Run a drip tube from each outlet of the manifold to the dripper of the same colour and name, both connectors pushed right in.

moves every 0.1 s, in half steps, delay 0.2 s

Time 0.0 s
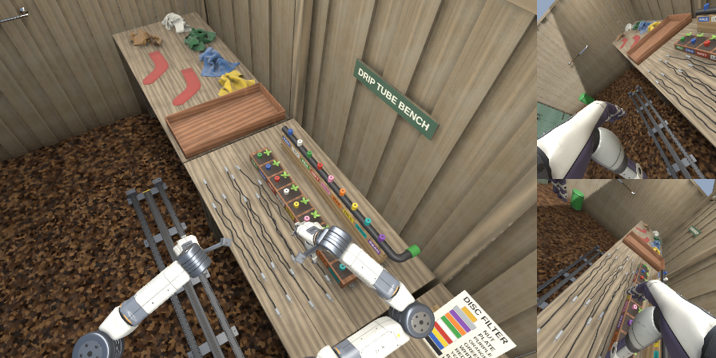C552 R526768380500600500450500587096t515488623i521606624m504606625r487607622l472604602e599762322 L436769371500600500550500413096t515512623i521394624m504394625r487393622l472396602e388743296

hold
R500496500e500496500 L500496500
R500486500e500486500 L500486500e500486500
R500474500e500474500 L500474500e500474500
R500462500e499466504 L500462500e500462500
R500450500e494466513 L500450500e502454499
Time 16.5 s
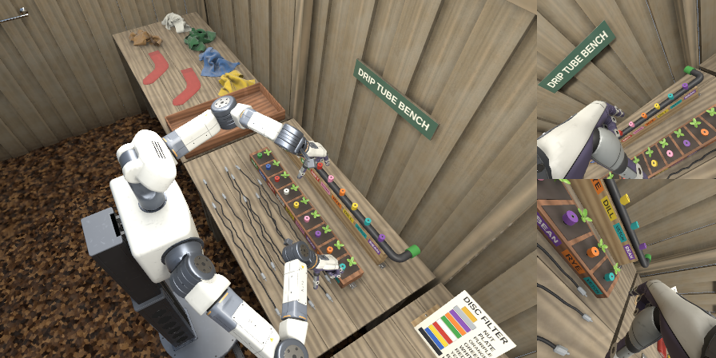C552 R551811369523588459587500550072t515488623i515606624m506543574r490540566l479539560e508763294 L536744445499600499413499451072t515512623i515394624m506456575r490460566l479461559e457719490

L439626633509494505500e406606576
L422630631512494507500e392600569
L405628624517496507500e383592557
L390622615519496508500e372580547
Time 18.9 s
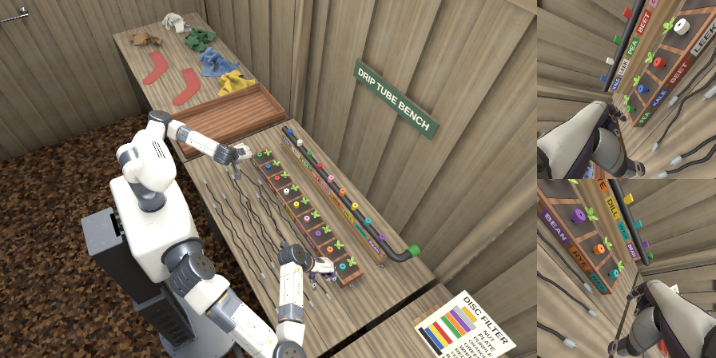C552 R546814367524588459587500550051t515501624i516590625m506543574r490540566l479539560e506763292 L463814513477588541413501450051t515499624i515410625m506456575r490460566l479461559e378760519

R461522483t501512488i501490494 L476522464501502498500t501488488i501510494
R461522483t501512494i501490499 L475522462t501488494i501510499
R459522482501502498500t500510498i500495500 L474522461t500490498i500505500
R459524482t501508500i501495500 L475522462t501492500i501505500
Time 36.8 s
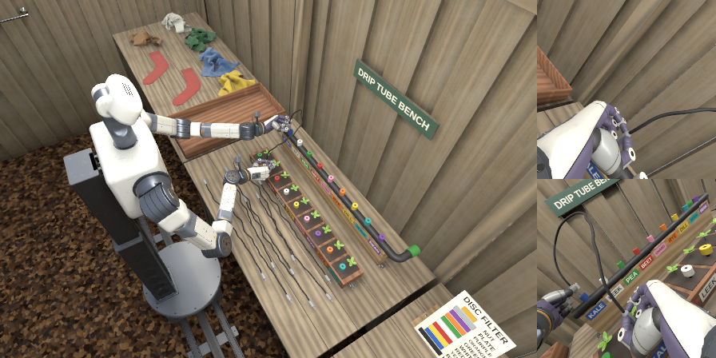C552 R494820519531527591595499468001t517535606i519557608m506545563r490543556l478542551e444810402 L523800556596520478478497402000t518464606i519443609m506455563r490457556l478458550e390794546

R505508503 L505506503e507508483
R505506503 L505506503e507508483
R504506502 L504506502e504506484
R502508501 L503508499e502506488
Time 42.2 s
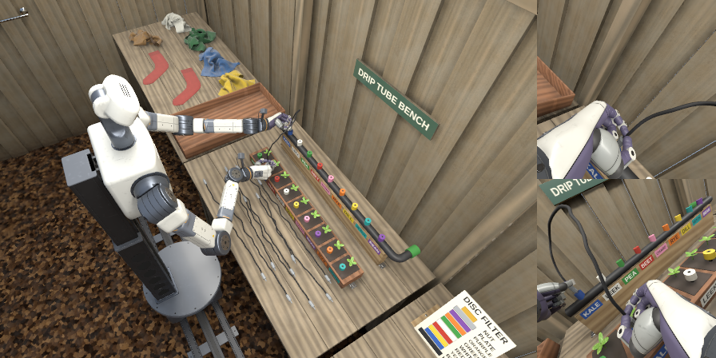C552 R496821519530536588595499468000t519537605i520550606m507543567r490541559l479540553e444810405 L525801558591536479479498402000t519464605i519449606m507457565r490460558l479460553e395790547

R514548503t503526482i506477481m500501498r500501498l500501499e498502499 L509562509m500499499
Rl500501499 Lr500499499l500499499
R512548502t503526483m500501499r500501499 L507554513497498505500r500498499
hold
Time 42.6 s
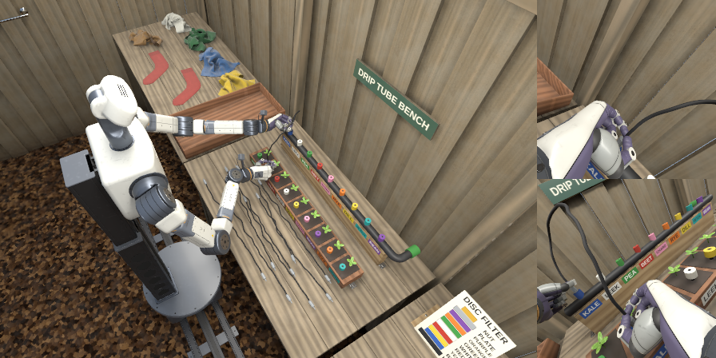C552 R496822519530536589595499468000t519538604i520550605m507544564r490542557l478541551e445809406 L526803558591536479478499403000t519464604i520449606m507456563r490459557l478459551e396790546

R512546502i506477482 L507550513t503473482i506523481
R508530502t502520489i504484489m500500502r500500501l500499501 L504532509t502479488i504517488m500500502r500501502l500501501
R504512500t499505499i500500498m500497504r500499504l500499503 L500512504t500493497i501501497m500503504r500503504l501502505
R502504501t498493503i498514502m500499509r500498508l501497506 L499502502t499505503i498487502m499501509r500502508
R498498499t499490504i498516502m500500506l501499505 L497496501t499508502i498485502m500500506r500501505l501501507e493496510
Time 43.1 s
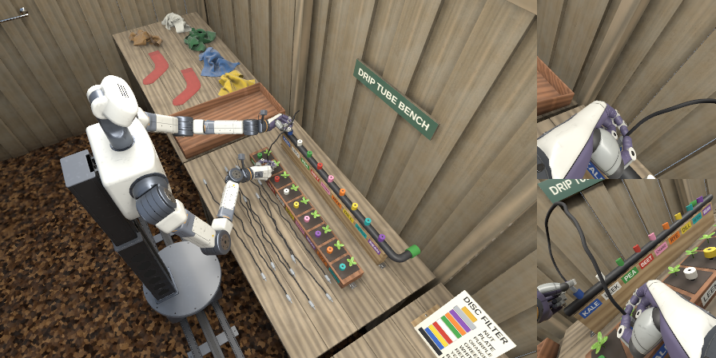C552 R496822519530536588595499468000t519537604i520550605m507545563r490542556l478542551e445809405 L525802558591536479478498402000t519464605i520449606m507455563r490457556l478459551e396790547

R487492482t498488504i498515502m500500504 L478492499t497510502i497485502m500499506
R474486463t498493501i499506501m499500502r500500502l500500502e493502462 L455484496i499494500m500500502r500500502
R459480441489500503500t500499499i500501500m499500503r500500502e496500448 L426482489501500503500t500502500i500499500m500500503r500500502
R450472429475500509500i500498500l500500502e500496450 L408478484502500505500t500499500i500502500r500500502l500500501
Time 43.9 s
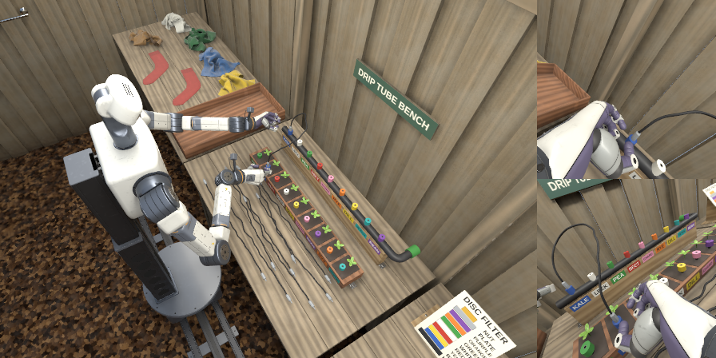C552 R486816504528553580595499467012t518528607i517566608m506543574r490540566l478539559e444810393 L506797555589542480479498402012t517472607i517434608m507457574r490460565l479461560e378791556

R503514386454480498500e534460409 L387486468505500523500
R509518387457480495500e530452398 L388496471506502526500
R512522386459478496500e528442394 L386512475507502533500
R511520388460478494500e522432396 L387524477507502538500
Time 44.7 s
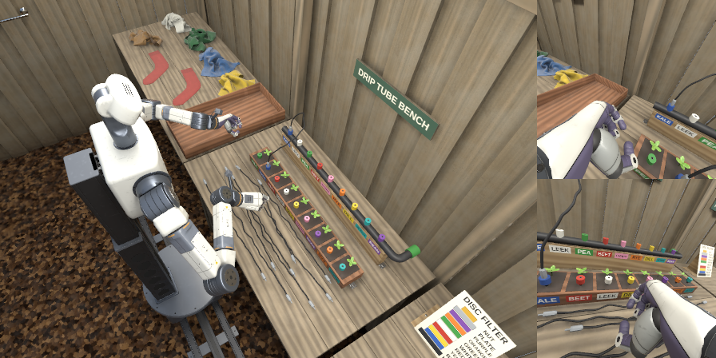C552 R483821457516592535599484497011t517528606i517566608m506543574r490540566l479539560e455790358 L459797544566573484478498402011t517472607i517434608m507457574r490460566l479461560e352782568

R510522389460480494500 L434560437534532550500e527514492
R510522389460480494500 L441560432537534550500e540526485
R510524389462478495500 L446562427538536548500e547536476
R508524393462478495500 L448560428537536545500e550538470
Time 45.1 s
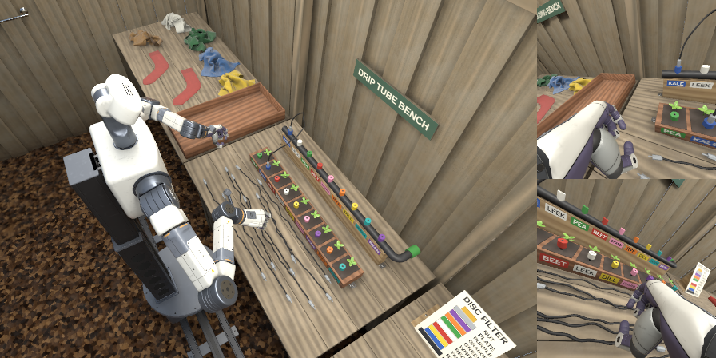C552 R486825433517598510597482517011t517528606i517566608m506543574r490540566l479539560e456772341 L441809535537593492464507407011t517472607i517434608m507457574r490460566l479461560e351782568

R506520410468484496500 L455550441529532539500e542534468
R505514432477488497500 L468538455522524530500e514544458
R505510448481490497500 L476530464517518523500e470574422
R504510450481490497500 L475530466516516520500e445586400
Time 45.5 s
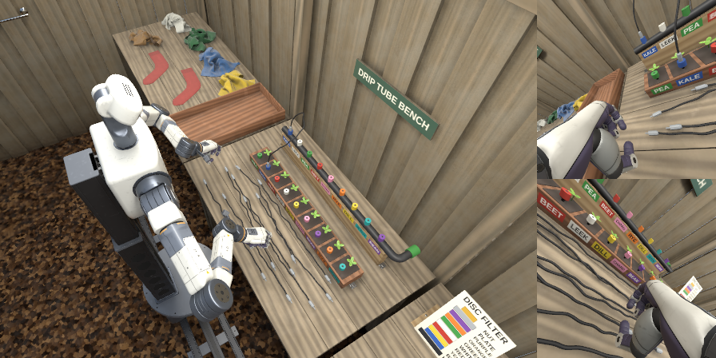C552 R488830411520597487592485535011t517528606i517566608m506543574r490540566l479539560e454754331 L429821521507599512439513422011t517472607i517434608m507457574r490460566l479461560e360789562

R504514438479488497500 L465536460522520526500e442578393
R506518421472486496500 L459544450527526533500e450562395
R506518421472486496500 L461544449526526532500e460544410
R506516435477488497500 L467538457522522526500e472528435
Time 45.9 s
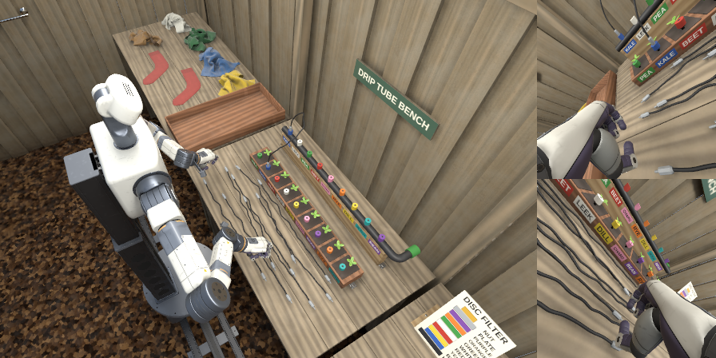C552 R489832399524594475589489544011t517528606i517566608m506543574r490540566l479539560e453745328 L422828514492597525427511433011t517472607i517434608m507457574r490460566l479461560e352804544

R503510461488492498500 L479524472514514517500e484514462
R501504482494496499500 L491512488507508508500e492506485
hold
hold
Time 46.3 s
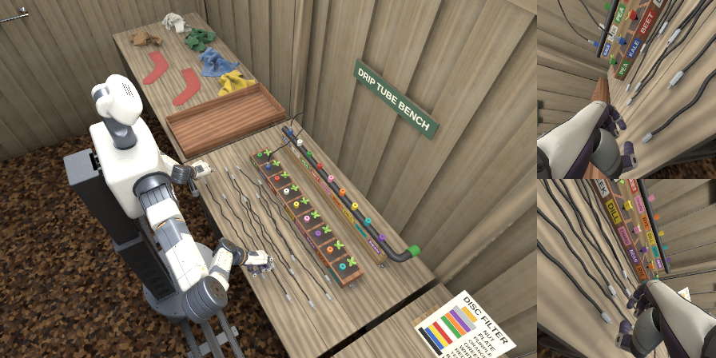C552 R490835385529588463585494553011t517528606i517566608m506543574r490540566l479539560e453738327 L415835506479589541416506446011t517472607i517434608m507457574r490460566l479461560e346811530

R501504503 L502504501
R499524502500502500500 L503524499500506500500e480498498
R499544502500504500500 L501544498500512500500e463496493
R498554499 L499554497500514500500e455498487
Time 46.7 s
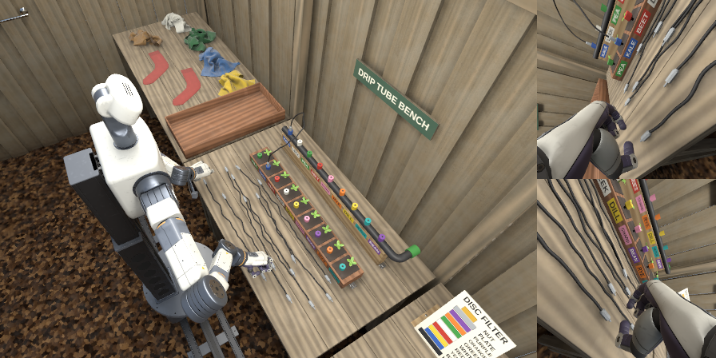C552 R490835384529588463584495554011t517528606i517566608m506543574r490540566l479539560e453738327 L415835506479588543415505447011t517472607i517434608m507457574r490460566l479461560e346811529

R500550500500502500500 L499550497498512499500e460498485
R500540500 L501540498e474498488
R499530502 L500530500
R500516500 L502516501
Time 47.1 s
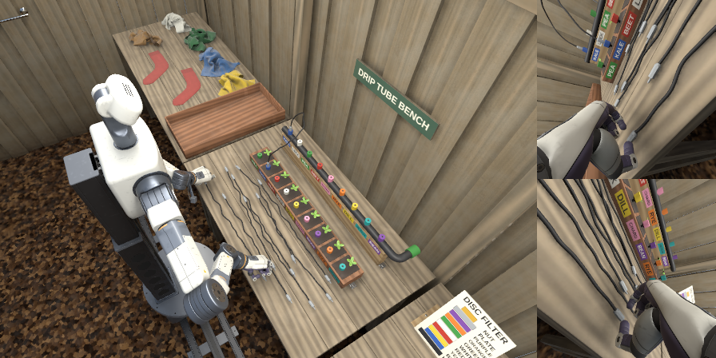C552 R490845384528588462585495552011t517528606i517566608m506543574r490540566l479539560e452747328 L415845505482588544411505455011t517472607i517434608m507457574r490460566l479461560e338811527

R500506500 L500506500
hold
Rt501500501
Rt501504500i500495500 Lt501496500i501505500
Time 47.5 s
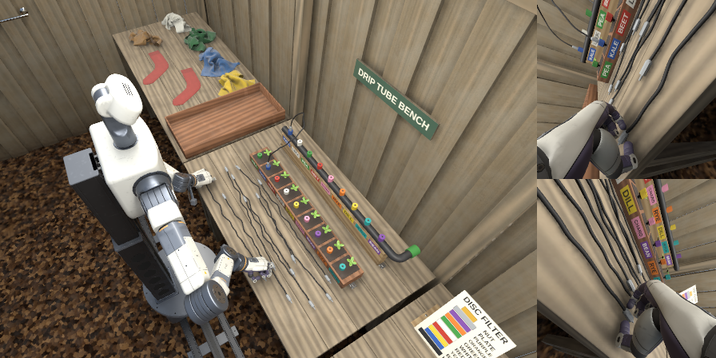C552 R490849384528588462585495552011t517529606i517566608m506543574r490540566l479539560e452750328 L415849505483588544411505455011t517472606i517434608m507457574r490460566l479461560e337810526

R501502498i501495500
Rt501504500i501495500 L501502503i501505500
Ri501495500 Lt500498500i500505500
Ri500495500 L502500501t500498500i500505500
Rt500502500i500495500 Lt500498500i500505500
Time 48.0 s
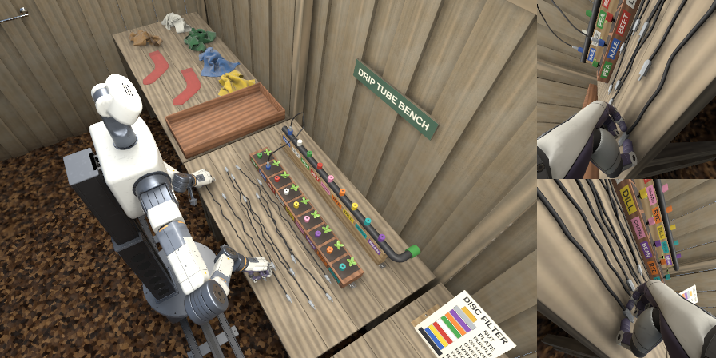C552 R490849384528588462585495552006t517532606i518562608m506543574r490540566l479539560e452750328 L415849505483588544411505456005t517468606i518439608m507457574r490460566l479461560e337810526

R501502498t500503500i500497500 L500502500t501497498i501504498
Rt501504498i501495497 Lt502486492i503513491m500500497r500500498l500500498
Rt502514492i503486491m500500498r500500498l500500498 Lt503477485i505521483r500500497l501500497
Rt503523484i505478483m501500497r500500497 L500500500t504475484i506522483m500500497
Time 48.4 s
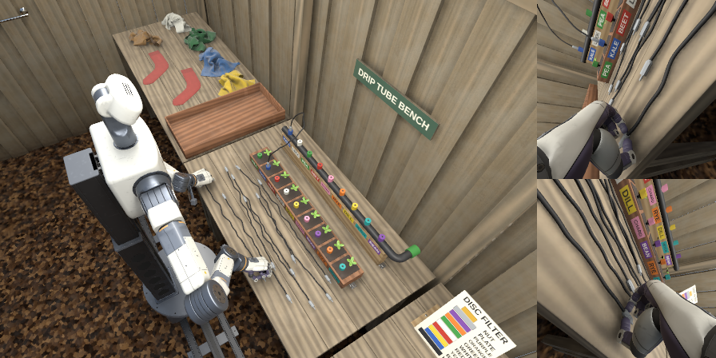C552 R490849384528588462585495552002t517534606i518558608m506543574r490540566l479539560e452750328 L415849505483588544411505455002t517467606i518443608m507457574r490460566l479461560e337810526

Rt503520487i504480486m501500497l500500497 Lm500500497r500500497l501499497
Rt503520488m500500497r500500497 Lt504476483i505522483m500500497r500500497
Rt502515492i503484490m500500497r500500497l501501498 Lm500500497l500500498
Rt502512494i503486492m500500497r500500497l501501498 Lt504475481i506523481m500500497r500500497l500500498
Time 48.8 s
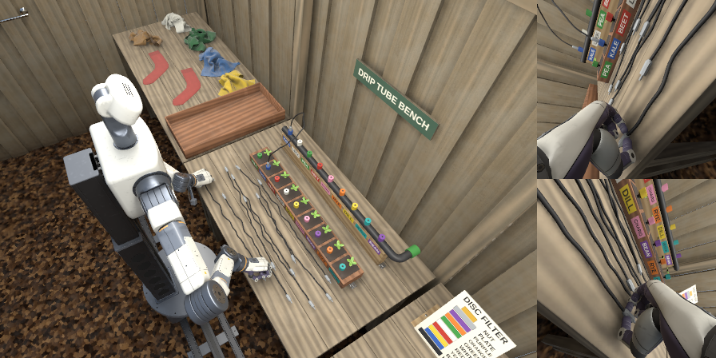C552 R490849384528588462585495552000t517536605i519557607m507543571r490540563l479540557e452750328 L415849505483588544411505455001t517466606i518443607m507456571r490460563l479460557e337810526

R500496500t502515491i503483489m500500497r500500497l500501498 L500496500m500500497l500500498
R499474502t502514492i503485490m500500497l500500498 L501476498m500500497r500499497l500499498
R501452510503500499500t501510495i502489493m500500497r500501497l500500498 L507452504499500497500t502477483i505522484m500500497r500499497l500499498e495504484
R504434530511502501500m500500497l500500498 L520434522495500493500t499482488i504518488m500500497l500499498e493502492
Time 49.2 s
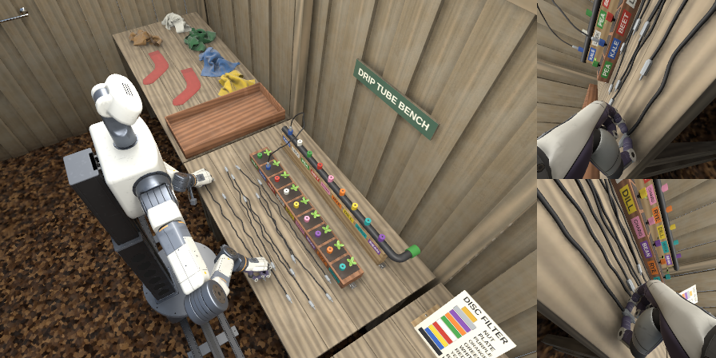C552 R490849384528588462585495552000t518535605i518557607m507543567r490540560l479541555e452750328 L415849505483588544411505456001t519466607i519443607m507456567r490460559l479460554e337810526

R508426552519502503500m500501498l500501498 L533428543490498485500t499483490i504517490m500500497r500499497l500499498e500494516
R515428577529502505500r499501499 L548430567483496477500t499487493i503514493m500499498l500499498
R520436593537502504500 L558438582479496472500t499487493r499499499
R522440598540502506500 L563440589476496469500m500499500r499498500
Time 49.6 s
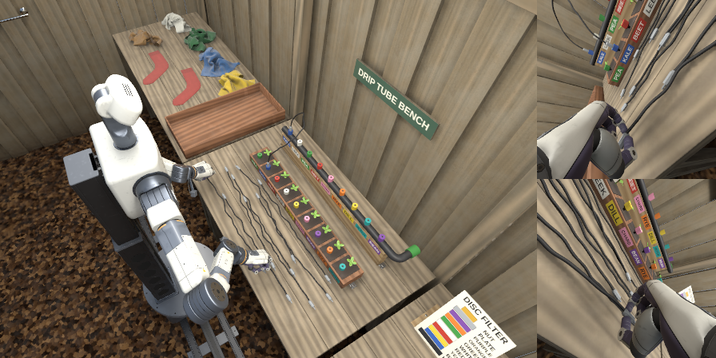C552 R490836390527591468586492551000t517535605i518557607m507543564r491541557l479541552e453742327 L419837509488591540411508455000t521464606i519444607m507456563r490459556l478459551e336810526

R519442599545502506500m500501499r500501499 L559440584473496465500t499485492i503515492
R515446602550506504500 L549442572470494459500t500483490i504516490l500500501
R513450605554508505500 L541446563466490454500
R512456604556508506500 L535454553464490453500t501480488i504518487e454466530
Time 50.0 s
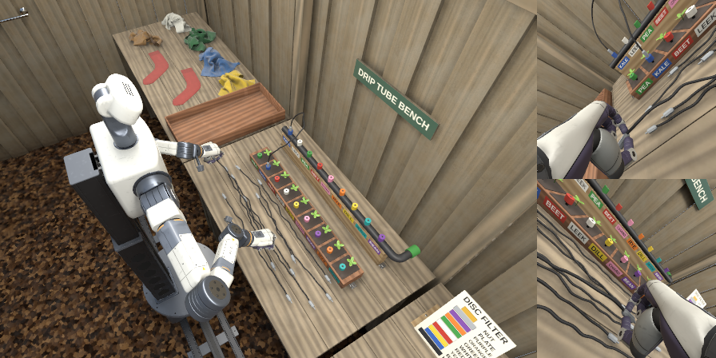C552 R494824411523597494587482546001t517535605i519557607m507544563r490542556l478541551e454742328 L432824526507597524415518450001t519466606i519444608m507455562r490457555l478458550e336805538

R510458603558510506500 L532458547464488453500t502477486i505521485e455472516
R505460603558512506500 L530460537466486454500t502475483i505523482
R502462601558516506500 L530462528466484454500t502474482i506524481
R498466599557518508500e502596547 L531464519466482454500t502477485i505521484m500499500l500500499
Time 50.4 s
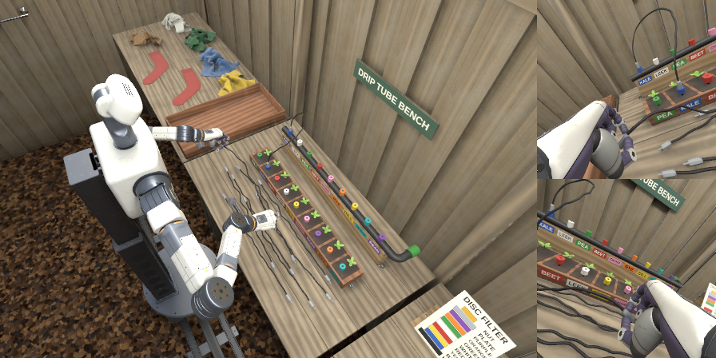C552 R497814434520593531591470530001t517535605i519557607m507545562r490542556l478541551e456753332 L441814537537593501428530438000t519465607i519444608m507455562r490456556l478458551e328798545

R495466593555518507500e495598554 L529466509465480456500t501482489i504518488m500499499r500499499
R489468583553520508500e484600555 L528468495466478459500t500484491i503515490r500500499
R483472566548522508500e473594554 L527472480468478462500t500485492i503514491l501500500
R480476549541520509500 L522476471472480469500t500484491i503515490m500500501
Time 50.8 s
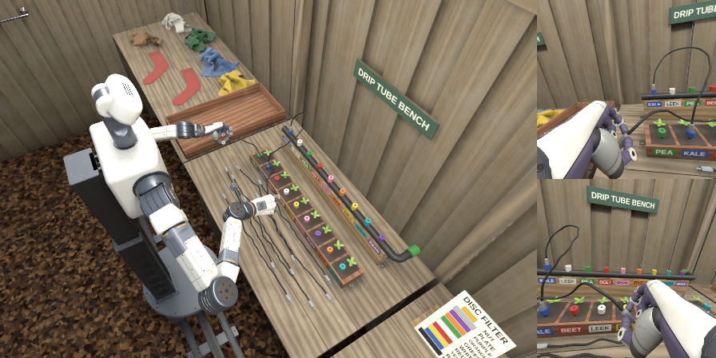C552 R497805456521575563595468506001t517535605i519557607m507545562r490542556l478541551e456772341 L449805541565574486447532422000t519465607i519444608m507454562r490456555l477458550e324802536

R483482532531516506500 L517482473478484477500t501485492i503515491r500500501l501500501
R490490515519508503500 L510490482489492487500m500501501
hold
R500500500500500500500 L500500500500500500500
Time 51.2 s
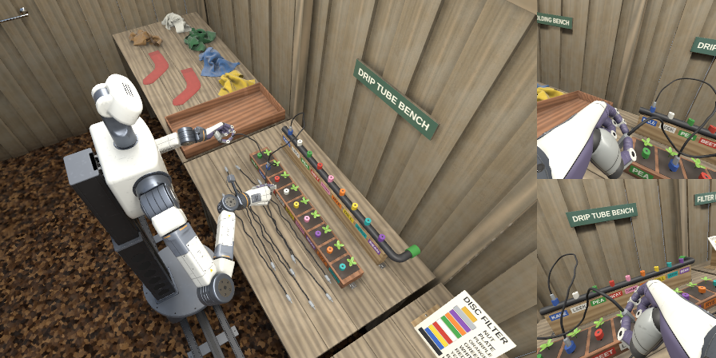C552 R493800467527555579596475484001t517535605i519557607m507545562r490542556l478541551e451788351 L454800536582554484466525409001t519465607i519444609m507454562r490457555l478458550e328811516

hold
hold
R520490522509502505500 L510506499497496494500
R544480544518504510500 L520512497494490490500
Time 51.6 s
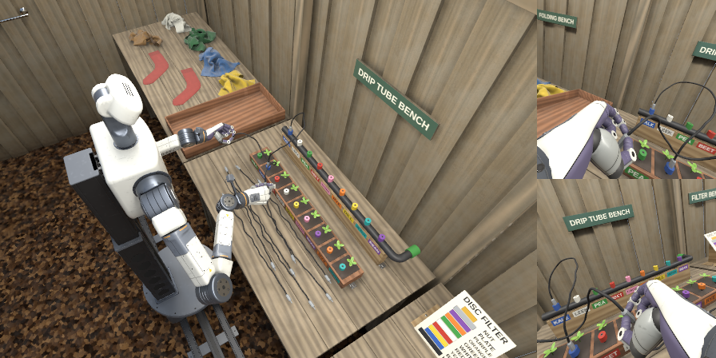C552 R493799468528553580595476482001t517535605i519557607m507545562r490542556l478541551e450789352 L454799535583553484467524409000t519465607i518444609m507455562r490456556l478458551e329811514

R561472563525506513500e531528569 L528518495492486486500e526516444
R569470570525506516500 L531518494491484484500e528512449
R572470578525504513500t502511495i503487492 L533520493490484481500e532510442
R571474579522504510500t502514493i503485490 L533520493488482480500e536508433
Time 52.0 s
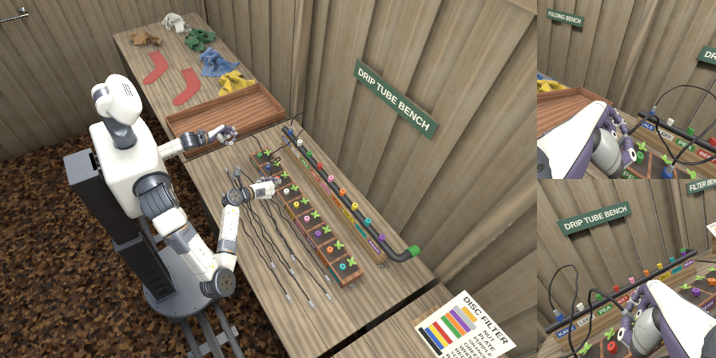C552 R500795476527545585596484478001t517535605i519557607m507545562r490542556l478541551e453793360 L458801534587547487474523406000t519465607i518444609m507455562r490456556l478458551e332814506

R571484584519504508500t503517490i504482487 L534520491488482480500e541506429
R571492584513504505500t503519488i505480485 L536520492488482480500e544504431
R569498587510502503500t503522486i505478483 L545524493490484481500e552502442
R569502587507500499500t504524484i506477481 L556526494492488482500e559502459
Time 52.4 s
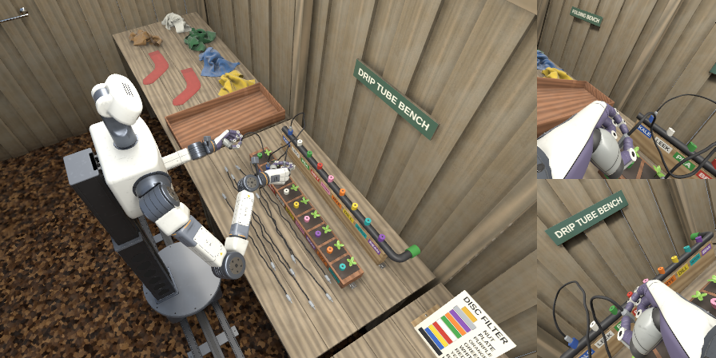C552 R515790493527533590596496473001t518535605i519557607m507545562r490542556l478541551e460797378 L465804533594533495489517402000t519465607i518444609m507455562r490456556l478458551e339815493

R569508587505500498500 L559530496495494484500e553504490
R567516582504500497500 L556532501498500487500e543506521
R556530565 L544536508499502493500e531506540
R547544544501500498500 L530536512499500497500e520504543
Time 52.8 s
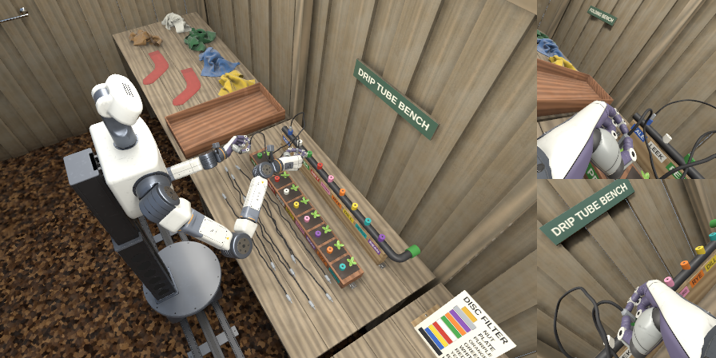C552 R530790511527528592596498473000t518536605i519557607m507545562r490542556l478541551e465796398 L476809532598521502499512401000t519465607i518444609m507455562r490456556l478458551e351816485

R535548524 L518532510e511504538
R523540512 L512524507e507502529
R511522504 L507514504e505502516
Rt503520488i505479483
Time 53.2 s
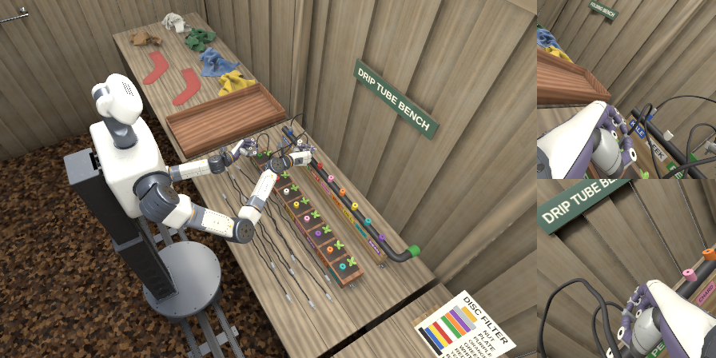C552 R540797522526526593596497473000t518536605i519557607m507545562r490542556l478541551e466795411 L483816534598517501499512401001t519465607i518444609m507455562r490456556l478458551e356817493

Rt502517491i504481486r500501499l500501499
R500500500t502513493i504485489m500501498r500501498l500501498
Rt501508496i502488492m500501499
Rr499501500
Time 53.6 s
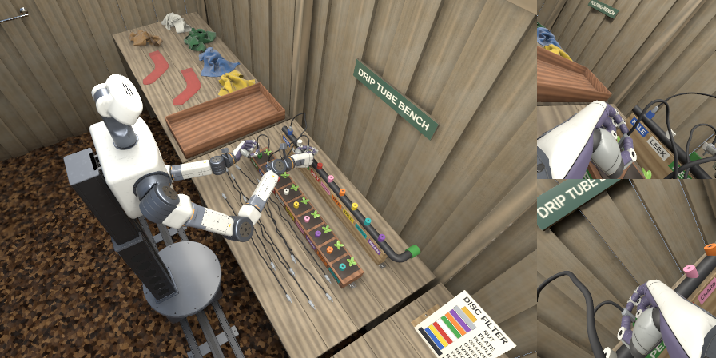C552 R541800522527526593596497473000t518536605i519557607m507545562r490543556l478542551e466795412 L484818534598518501499512401001t519465607i518444609m507455562r490456556l478458551e356817495

Rt501509496m500499501l500500501
hold
hold
hold
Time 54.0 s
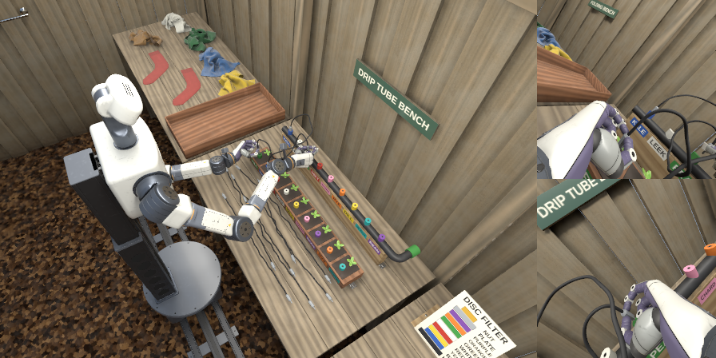C552 R542800522527527593596497473001t517535605i523556607m506546561r490544555l478543550e466795412 L484818534598518501499512401001t519465607i518444609m507455562r490456556l478458551e356817495

hold
hold
Rt504509496r500499500l501499500
hold
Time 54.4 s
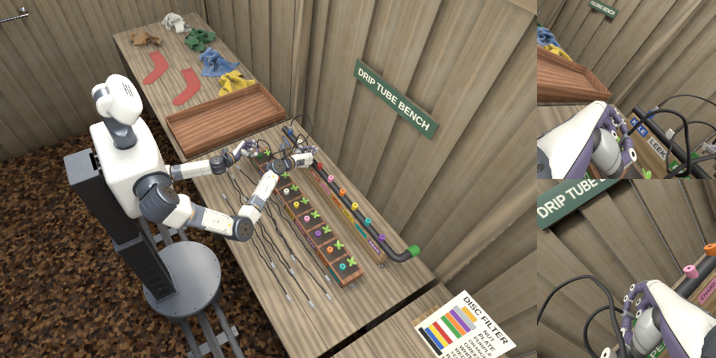C552 R542800522527527593596497473000t516535605i523556607m507545562r489544555l478543551e466795412 L484818534598518501499512401001t519465607i518444609m507455562r490456556l478458551e356817495

hold
hold
hold
hold
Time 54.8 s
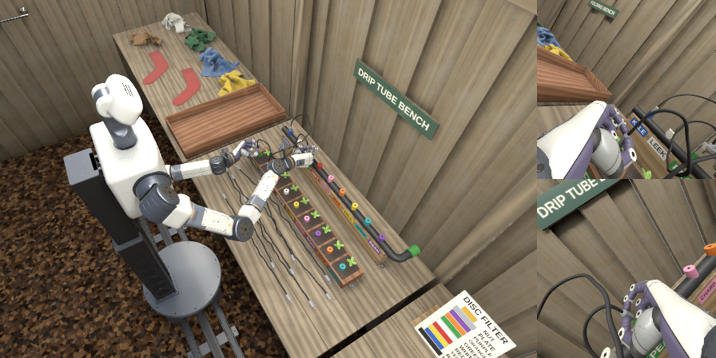C552 R541800522527527593596497473000t517535605i523556607m507545562r489543556l478542551e466795412 L484818534598518501499512401001t519465607i518444609m507455562r490456556l478458551e356817495

hold
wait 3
Rt504510496
hold
hold
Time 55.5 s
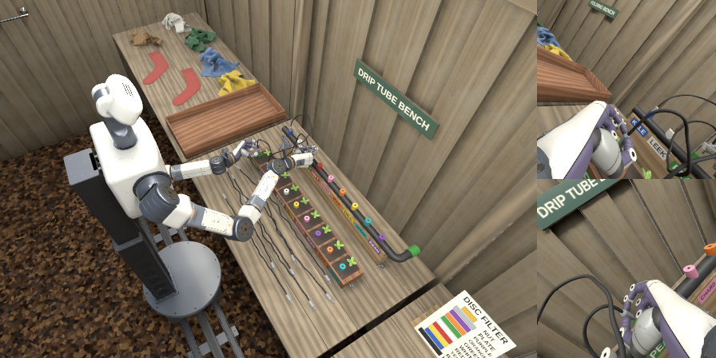C552 R541800522527527593596497473000t517535605i523556607m507545562r490543556l478542551e466795412 L484818534598518501499512401001t519465607i518444609m507455562r490456556l478458551e356817495

hold
hold
hold
hold
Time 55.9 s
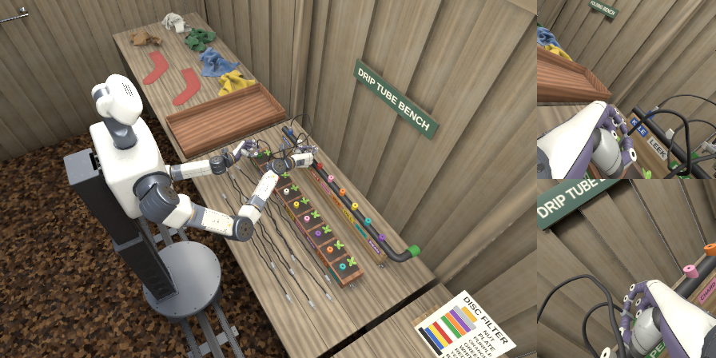C552 R541800522527527593596497473001t519535606i523556607m507545562r490543556l478542551e466795412 L484818534598518501499512401001t519465607i518444609m507455562r490456556l478458551e356817495

hold
hold
hold
Rt504511495
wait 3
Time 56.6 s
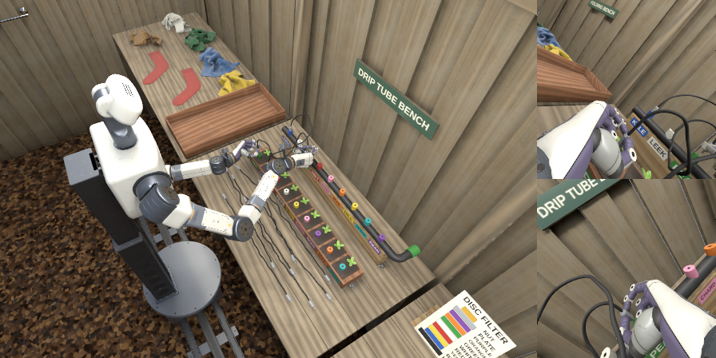C552 R541800522527527593596497473001t519535606i523556607m507545562r490543556l478542551e466795412 L484818534598518501499512401001t519465607i518444609m507455562r490456556l478458551e356817495

hold
hold
hold
hold
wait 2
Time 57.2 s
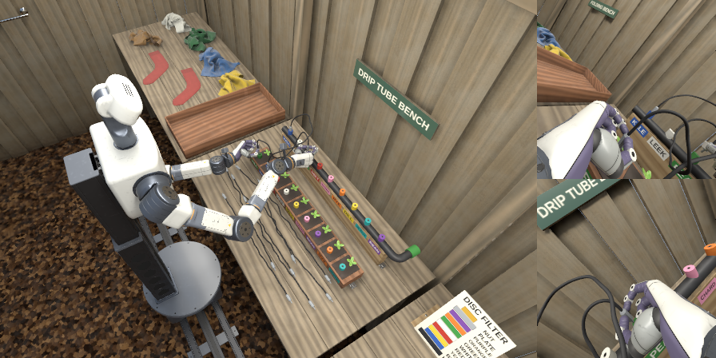C552 R541800522527527593596497473001t520535606i523556607m507545562r490543556l478542551e466795412 L484818534598518501499512401001t519465607i518444609m507455562r490456556l478458551e356817495

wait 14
R505506498495500509500 L503504506
R510512499491500516500 L506508515
R513512498493502512500t503513493i499487491m500500501 L508510515
R511512501t503511494i498488492 L508510511
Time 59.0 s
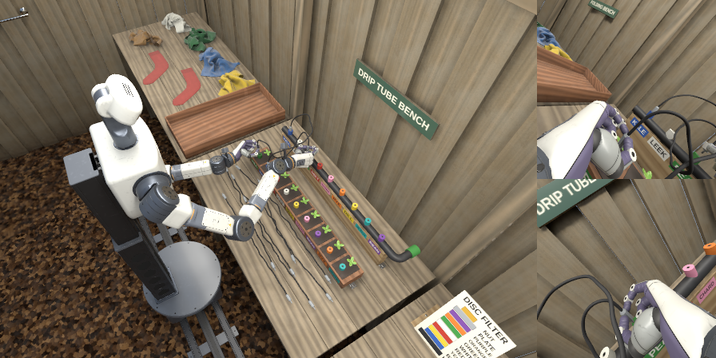C552 R542801522526529592596500473001t520535606i523556607m507545562r490543556l478542551e466795412 L484819535598517501499512401001t519465607i518444609m507455562r490456556l478458551e356817495

R507508504i500489493 L506508506
R504506505t501511495i501490494 L504506505
R504508505 L505506503
R503506504i502492495 L505506503
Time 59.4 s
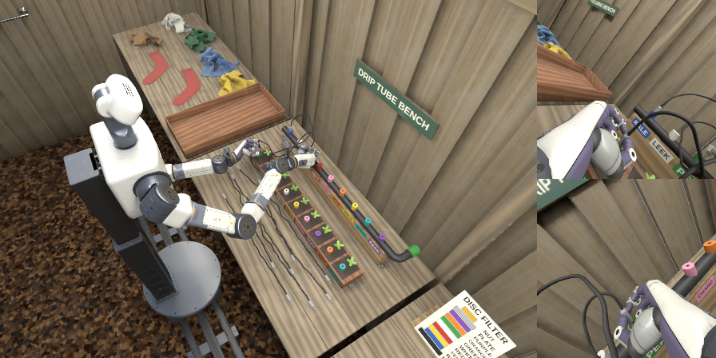C552 R544803522525532591596504472001t523534606i519556606m507545563r490543556l478542551e468793413 L486820537598517501499512401001t518465607i518444609m507455562r490456556l478458551e358817497

R502504501i501490495 L503506499e500500509
R500506500 L498508495t501482489i504517488e496500516
R500508500t500513494i501487493 L498510492t502479487i505520486e493500517
R500510500 L500514491t502477484i505522483e495500513
